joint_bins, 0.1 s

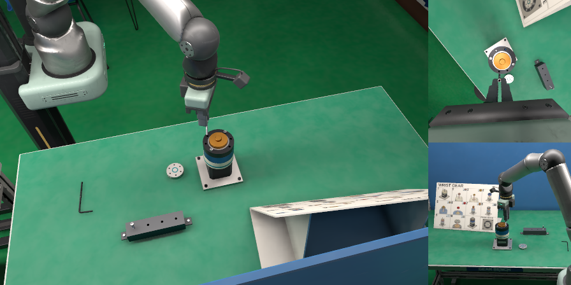R joints 51 29 1 95 -1 57 -25, 385 -413 198, 0 0 -100, -43 -90 0, 7. Torso joints 522. Camera 291 -962 827, 13 60 -79, 97 -23 -2

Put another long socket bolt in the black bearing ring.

128 128 128 128 128 128 128 0 128
